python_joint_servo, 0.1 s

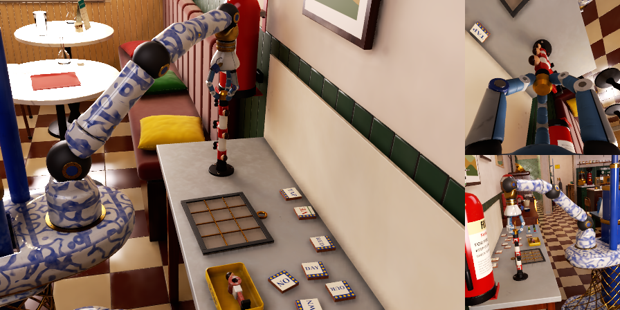R joints 6 39 42 52 -25 96 -76, 588 132 281, 0 0 -100, -22 98 0, 25, tips 0 -21 146, 18 10 146, -17 9 145. Torso joints 422. Base. Camera -140 -1165 841, 45 76 -46, 87 -49 4
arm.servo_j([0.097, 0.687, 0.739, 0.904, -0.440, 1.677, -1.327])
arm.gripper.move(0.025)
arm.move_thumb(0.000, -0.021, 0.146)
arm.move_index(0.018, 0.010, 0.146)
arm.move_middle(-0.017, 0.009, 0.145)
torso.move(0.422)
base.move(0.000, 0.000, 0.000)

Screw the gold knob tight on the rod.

arm.servo_j([0.063, 0.667, 0.661, 0.903, -0.390, 1.669, -0.869])
arm.gripper.move(0.010)
arm.move_thumb(0.000, -0.006, 0.139)
arm.move_index(-0.001, 0.000, 0.135)
arm.move_middle(0.001, 0.000, 0.135)
